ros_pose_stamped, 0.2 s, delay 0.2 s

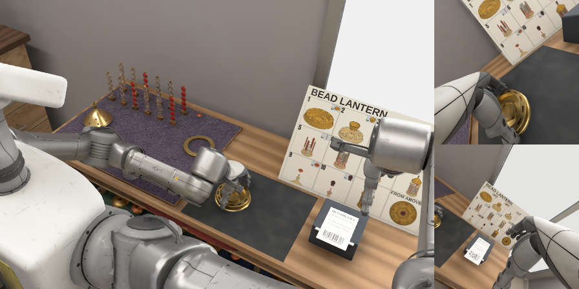R 474 -500 322, -1 0 -100, 100 0 -1, 104, tips 9 -10 133, 25 112 135, 6 113 135, -11 113 131. L 559 -159 19, 0 0 -100, -100 5 0, 96, tips 10 4 134, 25 -106 136, 7 -109 136, -11 -104 131. Base. Camera -176 -509 939, 65 37 -67, 50 -86 2
right_pose: {position: {x: 0.4741, y: -0.4997, z: 0.3217}, orientation: {x: -0.708, y: -0.706, z: 0.002, w: 0.002}}
right_gripper: {position: 0.1037}
right_thumb: {thumb_x: 0.0088, thumb_y: -0.0100, thumb_z: 0.1331}
right_index: {index_x: 0.0248, index_y: 0.1123, index_z: 0.1349}
right_middle: {middle_x: 0.0065, middle_y: 0.1127, middle_z: 0.1353}
right_ring: {ring_x: -0.0114, ring_y: 0.1131, ring_z: 0.1313}
left_pose: {position: {x: 0.5592, y: -0.1587, z: 0.0190}, orientation: {x: 0.688, y: -0.726, z: 0.001, w: 0.000}}
left_gripper: {position: 0.0957}
left_thumb: {thumb_x: 0.0096, thumb_y: 0.0043, thumb_z: 0.1338}
left_index: {index_x: 0.0253, index_y: -0.1064, index_z: 0.1361}
left_middle: {middle_x: 0.0066, middle_y: -0.1086, middle_z: 0.1356}
left_ring: {ring_x: -0.0112, ring_y: -0.1044, ring_z: 0.1314}
base: {forward: 0.0000, left: 0.0000, turn_left: 0.000}

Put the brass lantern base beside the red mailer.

right_pose: {position: {x: 0.4741, y: -0.4998, z: 0.3216}, orientation: {x: -0.708, y: -0.706, z: 0.002, w: 0.002}}
right_thumb: {thumb_x: 0.0088, thumb_y: -0.0099, thumb_z: 0.1331}
right_index: {index_x: 0.0249, index_y: 0.1122, index_z: 0.1349}
right_middle: {middle_x: 0.0065, middle_y: 0.1127, middle_z: 0.1354}
right_ring: {ring_x: -0.0114, ring_y: 0.1130, ring_z: 0.1314}
left_pose: {position: {x: 0.5589, y: -0.1587, z: 0.0190}, orientation: {x: 0.688, y: -0.726, z: 0.000, w: 0.000}}
left_gripper: {position: 0.0988}
left_thumb: {thumb_x: 0.0094, thumb_y: 0.0070, thumb_z: 0.1344}
left_index: {index_x: 0.0254, index_y: -0.1072, index_z: 0.1354}
left_middle: {middle_x: 0.0066, middle_y: -0.1118, middle_z: 0.1354}
left_ring: {ring_x: -0.0113, ring_y: -0.1077, ring_z: 0.1312}
base: {forward: 0.0001, left: 0.0001, turn_left: 0.000}
